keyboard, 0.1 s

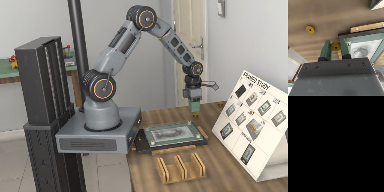R 183 628 1586, 0 100 0, 15 0 -99, 26. Base. Camera 711, -3 33 94, 100 8 0

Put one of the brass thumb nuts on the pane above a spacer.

> a8 f2 s12 x26
